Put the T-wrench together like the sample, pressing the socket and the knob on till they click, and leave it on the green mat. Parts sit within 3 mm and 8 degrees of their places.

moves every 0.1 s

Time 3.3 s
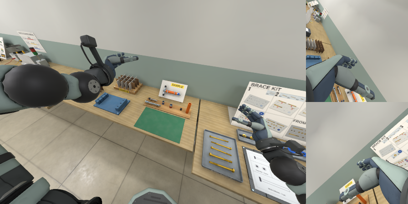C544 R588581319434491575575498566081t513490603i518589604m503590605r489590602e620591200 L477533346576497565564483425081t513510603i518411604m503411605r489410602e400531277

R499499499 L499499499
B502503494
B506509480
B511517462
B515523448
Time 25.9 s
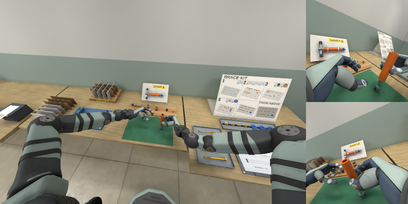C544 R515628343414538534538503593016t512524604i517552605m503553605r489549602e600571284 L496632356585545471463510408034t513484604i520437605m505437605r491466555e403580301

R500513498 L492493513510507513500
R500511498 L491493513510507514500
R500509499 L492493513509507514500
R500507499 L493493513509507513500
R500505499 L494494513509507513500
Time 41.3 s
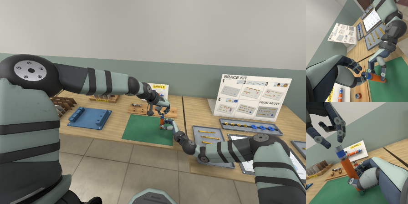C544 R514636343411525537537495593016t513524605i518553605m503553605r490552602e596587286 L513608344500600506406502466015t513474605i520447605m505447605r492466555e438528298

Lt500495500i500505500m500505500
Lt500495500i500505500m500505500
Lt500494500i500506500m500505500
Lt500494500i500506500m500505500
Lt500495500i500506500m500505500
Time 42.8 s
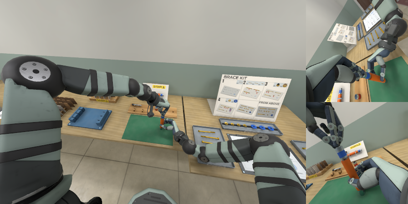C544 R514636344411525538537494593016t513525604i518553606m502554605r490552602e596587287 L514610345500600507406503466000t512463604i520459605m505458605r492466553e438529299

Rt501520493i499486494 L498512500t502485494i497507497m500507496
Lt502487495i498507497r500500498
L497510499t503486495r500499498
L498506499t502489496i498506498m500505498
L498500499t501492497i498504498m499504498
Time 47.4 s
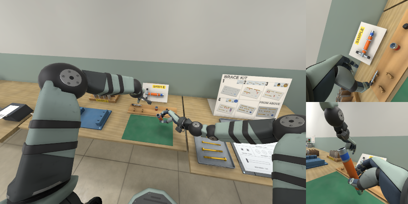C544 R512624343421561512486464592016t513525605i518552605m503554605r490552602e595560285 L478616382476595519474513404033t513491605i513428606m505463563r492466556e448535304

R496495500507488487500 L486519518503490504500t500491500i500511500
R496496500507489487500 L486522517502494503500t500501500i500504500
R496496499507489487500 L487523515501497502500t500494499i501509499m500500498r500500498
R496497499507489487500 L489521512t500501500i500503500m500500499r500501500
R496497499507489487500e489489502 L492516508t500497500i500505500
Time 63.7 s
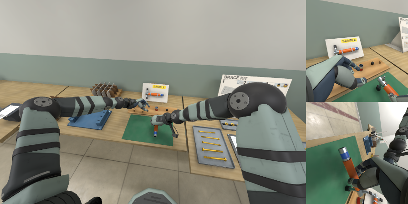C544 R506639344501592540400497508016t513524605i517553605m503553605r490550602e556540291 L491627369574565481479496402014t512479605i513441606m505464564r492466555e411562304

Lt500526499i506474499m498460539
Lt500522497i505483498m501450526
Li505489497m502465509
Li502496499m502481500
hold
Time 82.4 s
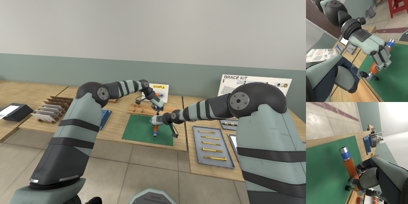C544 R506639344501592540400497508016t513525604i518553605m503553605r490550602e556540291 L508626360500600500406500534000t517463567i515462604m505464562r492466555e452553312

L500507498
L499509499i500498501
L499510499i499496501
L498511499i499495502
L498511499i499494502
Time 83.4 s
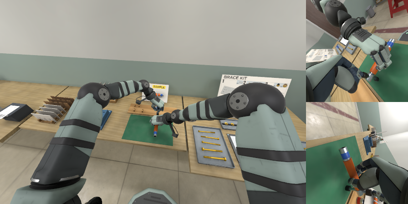C544 R506639345501592540400497508016t513525604i518553605m503553605r490550602e556540292 L508626360500600501406500534000t517463567i515463603m505464562r492466555e453554313

L498488499i498491503
L498479498
L496475497500498499500i500501500
R500497498 L489479498500495498500e483489496
R500496499 L481486500500492497500i501504499
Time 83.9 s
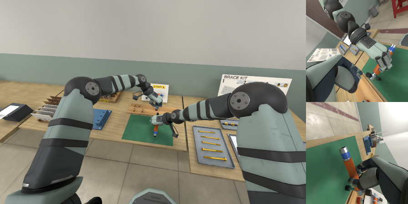C544 R506638344501592540400497508016t513525604i518553605m503553605r490550602e555539291 L504616360502600500404502529000t517463567i514458605m505464562r492466555e448547310

R500494499 L472493501500489495500
R500492499 L466499501500486494500
R500491498 L462501500500484494500
R500491498 L461501500500483494500
R500491499 L462502501500484494500
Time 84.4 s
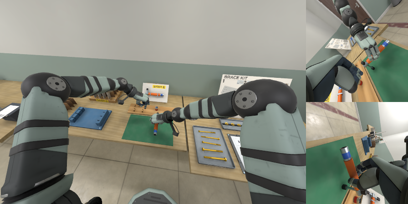C544 R506635344501592540400497508016t513525604i518553605m503553605r490550602e556537289 L485616361513599502401513501000t517463567i515459605m505464562r492466555e430541305

R500493499 L464502501500485494500
R501495499 L468502501499486495500
R501496499 L474501500499488496500
L483501499500492498500
L491500499500496499500
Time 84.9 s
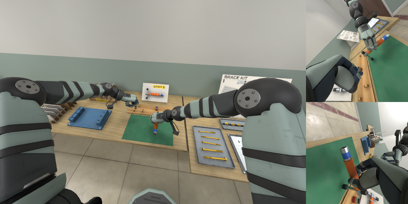C544 R506633344501592540400497508016t513525604i518553605m503553605r490550602e556535288 L471617362520598505404521480000t517463567i515459605m505464562r492466555e416541299

hold
L500499499
hold
hold
R500501498501500500500t500520493m500495498r500497499
R500504497502500500500
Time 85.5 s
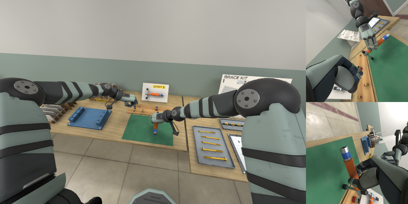C544 R506634344501591540400497508016t513525604i518553605m503553605r489550602e556536288 L470617362520598505404521479000t517463567i515459605m505464562r492466555e416542299

R498508498
R496510498502500500500
R493509499501500501500
R491507500500500502500
R490507500500500502500
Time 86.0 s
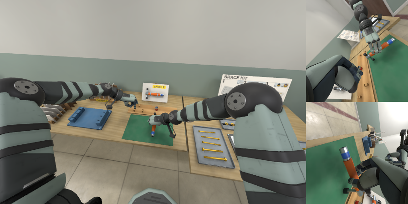C544 R503639344499591542400495508016t513525604i518553605m503553605r489550602e554540291 L470617362520598505404521479000t517463567i515459605m505464562r492466555e416542299

R490507500500500502500
R490507500500500502500
R490506500501500503500
R490507500500500503500
R491507500500500502500
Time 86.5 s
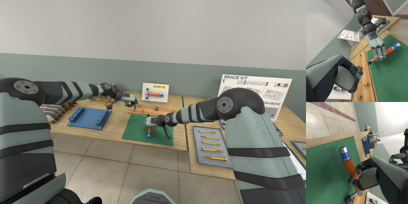C544 R497643345496591542401491508016t513525604i518553605m503553605r489550602e552545294 L471617362520598505404521479000t517463567i515459605m505464562r492466555e416542299

R492508500500500502500
R494508500500500503500
R495508499
R497506499
R498503499501500501500
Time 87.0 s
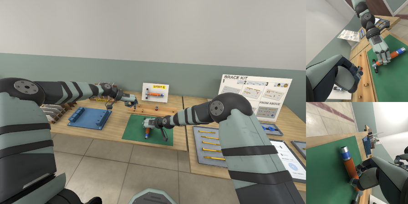C544 R493648345493591542401488508016t513525604i518553605m503553605r489550602e551551296 L471617362520598505404521479000t517463567i515459605m505464562r492466555e416542299

R500501499
R501500499500500499500
R500499499499500497500
R500499499499500494500
R499499499499500492500
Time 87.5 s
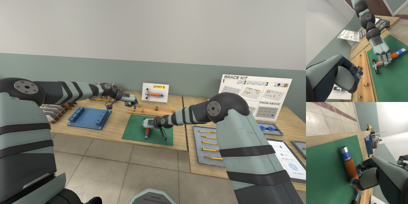C544 R493649346498591541401494508016t513525604i518553605m503553605r489550602e548550296 L471617362520598505404521479000t517463567i515459605m505464562r492466555e416542299

R499498498499500493500
R500498498499500495500e494498499
hold
R501499499500500499500
hold
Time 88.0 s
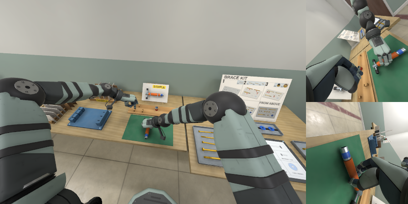C544 R493649346504592540400501508016t513525604i518553605m503553605r489550602e545549295 L471618362520598505404521479000t517463567i515459605m505464562r492466555e416542299

Rt499520493i500487495
Rt499515496i500490497m500496499
Rt500505499i500497499m500499500r500499500
Rt501500500i499501500m500501500r500501500
hold
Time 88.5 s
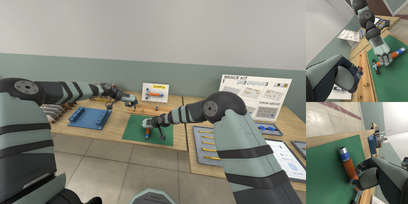C544 R493649346504592540400501508018t513523605i518553605m503554605r489550602e545549295 L471618362520598505404521479000t517463567i515459605m505464562r492466555e416542299

Rt500500499i500502500r500502500
Ri500502500m500502500
Rt499498499i500504500m500503500r500503500
Rt499494500i500508500m500507500r500508500
Rt499492500m500507500r500508500
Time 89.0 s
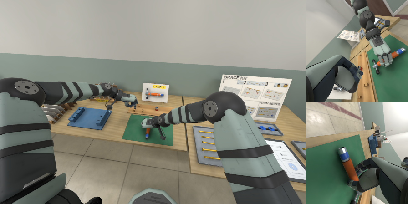C544 R493649346504592540400501508028t513519604i518560605m503559605r489556602e545548295 L471618362520598505404521479000t517463567i515459605m505464562r492466555e416542299

Rt500495500r500509500
Rt500498500m501502500
Rt500501500
hold
R501497499
R501494499
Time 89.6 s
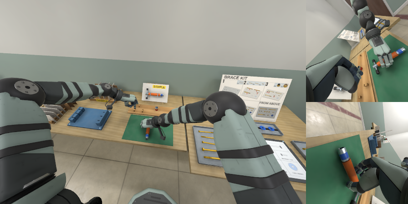C544 R493649346504592540400501508034t513516604i518563605m504562605r489563602e545548294 L471618362520598505404521479000t517463567i515459605m505464562r492466555e416542299

R501489499
R501485498t500499500m500501500r500501500
R504481497500500502500
R508477497501500504500t500498500i500502500m500502500r500502500
R513474496501500506500t500495500i500505500m500504500r500504500
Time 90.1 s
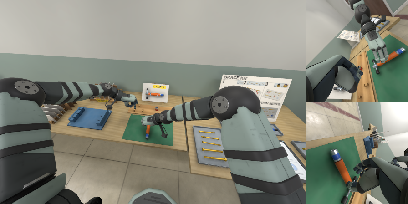C544 R494640345502591541400498508035t513515604i518563605m504564605r489564602e548542292 L471618362521598505404521479000t517463567i515459605m505464562r492466555e416542299

R518473494501500508500t500498500i500502500m500502500r500502500
R522473493502500510500t500496500i500504500m500504500r500504500
R523473493502500512500t500499500i500501500m500501500r500501500
R521475493501500511500t500495500i500505500m500504500r500505500
R518480494501500508500t500493500i500507500m500507500r500507500
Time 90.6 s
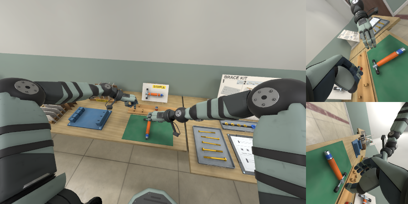C544 R504626342485589543402479508044t512511604i518568605m504568605r489568602e564535287 L470618362520598505404521479000t517463567i515459605m505464562r492466555e415542299

R512486496501500506500t500492500i500508500m500508500r500508500
R507492497
R503496498500500502500
hold
R501500499500500500500
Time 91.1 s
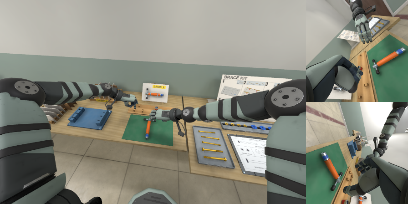C544 R507622341479588544404473508060t512503604i518575605m503576605r489576602e570534285 L470618362520598505404521479000t517463567i515459605m505464562r492466555e415542299

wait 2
Lt500500507i499493502m500500504r500500501
Lt499506523i499479503m500497517r499502511
Lt497526535i501463502m499480535r498491533
Lt496545528i502463499m498454537r497461545
Lt496541514i504469496m499455525r498446535
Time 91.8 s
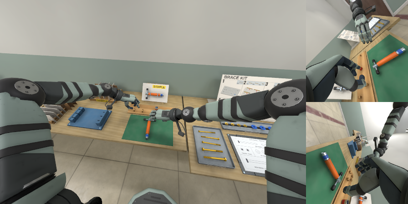C544 R507622341479588544404473508060t512503604i518576605m503576605r489576602e570534285 L470618362520598505404521479034t515484602i515427608m503446597r490458588e415542299

Lt498524502m500466508r500458515
Lt499510499m500484500r501478501
Lt500505499r500489498
hold
hold
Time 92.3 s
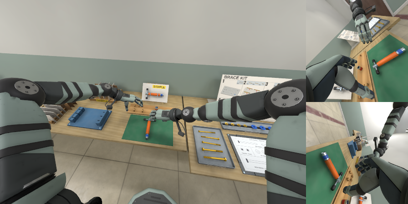C544 R507622341479588544404473508060t512503604i518576605m503576605r489576602e570534285 L470618362520598505404521479081t513510603i518411604m503411605r490411603e415542299

hold
hold
hold
hold
hold
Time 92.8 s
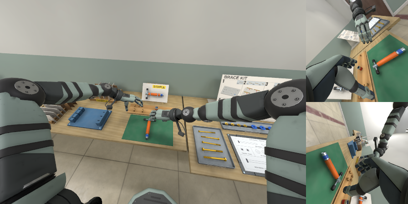C544 R507622341479588544404473508060t512503604i518576605m503576605r489576602e570534285 L470618362520598505404521479081t513511603i518411604m503411605r489410602e415542299

hold
hold
hold
hold
hold
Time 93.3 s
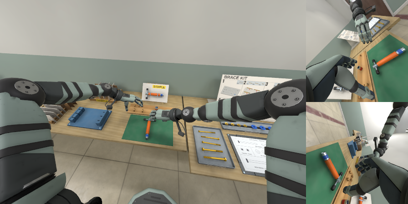C544 R507622341479588544404473508060t512503604i518576605m503576605r489576602e570534285 L470618362520598505404521479081t513511603i518411604m503411605r489410602e415542299

done
